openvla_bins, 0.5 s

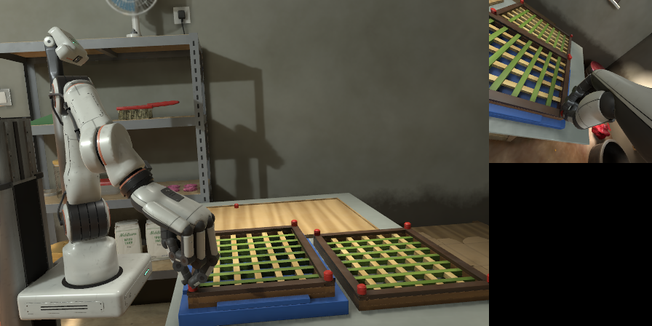R -104 218 756, 7 99 14, 98 -4 -21, 0, tips 22 58 176, 33 74 178, 9 75 178, -14 57 93, -30 56 84. Base. Camera 1171, -6 -99 -14

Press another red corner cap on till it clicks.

128 138 130 128 128 128 0 129 133 126 128 126 127 127 126 126 128 128 123 128 129 124 128 128 128
